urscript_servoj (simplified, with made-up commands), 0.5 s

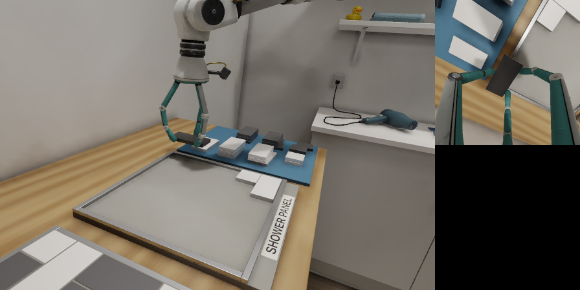R joints 98 39 -116 89 97 -69 -40, 641 -251 73, 0 0 -100, 5 100 0, 63, tips 0 -39 199, 33 19 199, -31 19 199. Torso joints 467. Base. Camera 363 327 303, 30 -88 -36, -93 -35 8
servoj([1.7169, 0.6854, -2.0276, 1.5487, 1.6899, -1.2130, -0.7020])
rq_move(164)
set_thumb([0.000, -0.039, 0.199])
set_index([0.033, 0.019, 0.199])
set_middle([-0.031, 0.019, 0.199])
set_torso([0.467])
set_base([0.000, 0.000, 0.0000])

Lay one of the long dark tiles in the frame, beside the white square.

servoj([1.7142, 0.6943, -2.0266, 1.5443, 1.6926, -1.2097, -0.7154])
rq_move(185)
set_thumb([0.000, -0.032, 0.198])
set_index([0.031, 0.013, 0.198])
set_middle([-0.029, 0.013, 0.198])
set_base([-0.010, 0.073, -0.0006])
